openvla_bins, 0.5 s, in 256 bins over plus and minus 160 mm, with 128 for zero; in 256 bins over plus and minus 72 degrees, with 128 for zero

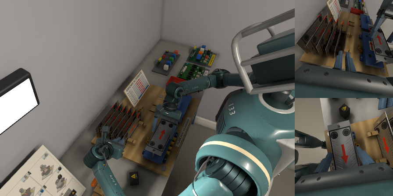R 69 159 1014, -23 92 30, -91 -32 28, 76. L -120 191 980, 33 -10 94, 91 31 -28, 10. Base. Camera 946, 2 -71 -71

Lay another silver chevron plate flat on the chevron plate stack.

128 139 140 128 128 128 154 142 123 167 128 128 128 23 128 128 128
